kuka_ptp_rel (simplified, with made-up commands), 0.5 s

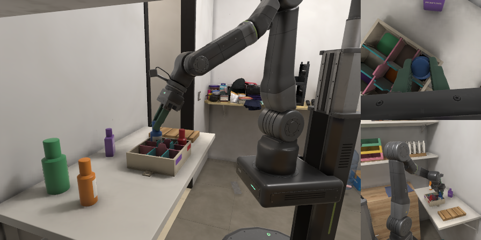R joints -13 14 105 -1 31 1, 521 42 99, 49 11 -86, 22 -97 0, 24. Torso joints 371. Camera 517 708 284, -11 -96 -25, -99 11 0

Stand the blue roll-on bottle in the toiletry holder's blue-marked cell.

PTP_REL {A1 -0.08, A2 0.21, A3 0.29, A4 -0.09, A5 -0.51, A6 0.14}
GRIP(39.4)
